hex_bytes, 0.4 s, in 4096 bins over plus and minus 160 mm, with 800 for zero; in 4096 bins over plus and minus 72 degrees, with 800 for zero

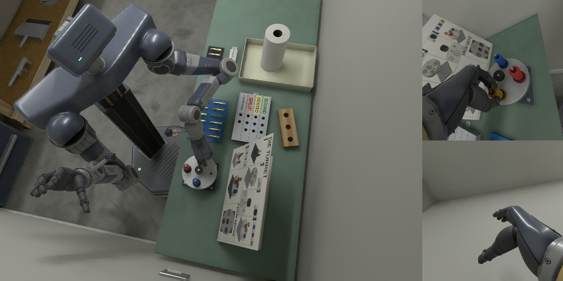R -386 654 92, 45 -50 -74, -40 -85 34, 96, tips 15 -12 123, 21 106 124, 4 106 125, -13 107 122, -28 104 102. L -117 1160 335, 0 100 0, -33 0 95, 21, tips 16 -28 124, 23 -64 125, 6 -64 125, -10 -40 65, -21 -39 59. Base. Camera 1271, -6 94 34, 100 6 0

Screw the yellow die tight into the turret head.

8078037FE8008008000008008008008008008008008008008008008008008008007EF80A8047F77FDC8AF878117597B87F086F7E17F68727DE8008007DD80D7F27DE800800800
